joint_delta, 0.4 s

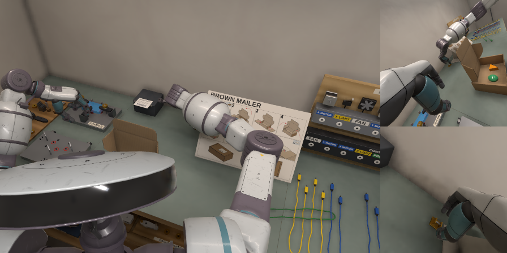R joints 98 28 -82 68 34 -87 73, 935 -247 54, -8 -24 -97, 83 -56 7, 46, tips 21 24 153, 30 91 154, 6 91 155. L joints 70 29 -9 84 79 -96 -47, 800 253 208, 8 -23 -97, -33 91 -24, 24, tips 21 -27 153, 22 -89 154, 8 -54 93. Torso joints 472. Base. Camera -145 -117 1009, 73 -6 -68, -6 -100 3

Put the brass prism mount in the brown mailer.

R481490490479486522518499t499500500i500500500m500500500 L499500500499500501499500t500500500i500500500m500500500 T501 B500500500
